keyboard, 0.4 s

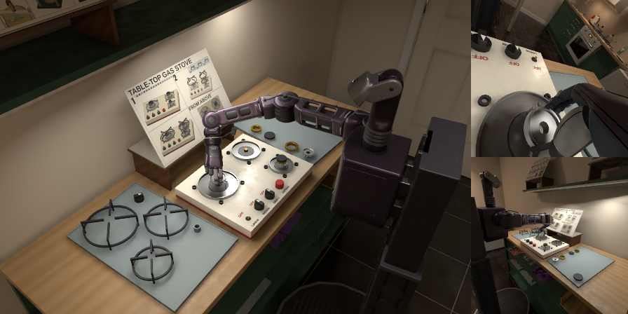R -64 977 1077, 0 100 0, 8 0 -100, 51, tips 12 8 104, 20 71 106, 5 72 105, -8 36 47, -18 35 43. Base. Camera 1873, 0 64 77, 100 0 0

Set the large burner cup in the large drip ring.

> f10 s1 x15
